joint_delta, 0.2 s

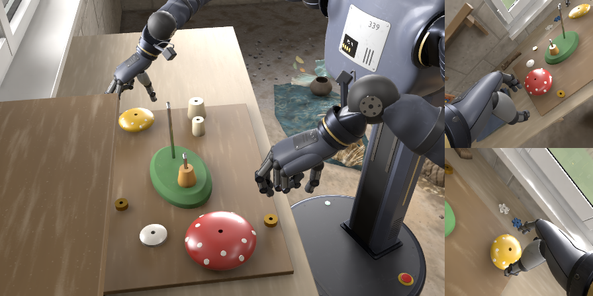R joints 60 70 -68 107 52 -60 49, 554 -359 86, 0 0 -100, 100 -8 0, 93, tips 15 -7 124, 23 100 125, 6 102 125, -10 40 66, -21 39 60. L joints 64 66 -50 126 75 -75 26, 470 219 215, 0 0 -100, -86 50 0, 54, tips 15 -12 124, 23 -81 125, 6 -81 126, -10 -40 66, -21 -39 59. Torso joints 623. Base. Camera 859 674 793, -38 -67 -64, -87 50 -1

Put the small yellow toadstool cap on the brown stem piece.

R479493494489479522510503t500495499i501505499m500505500r500500500l500500500 L501499499499499499500501t500500500i500500500m499499500r500500499l500500499 B500500500
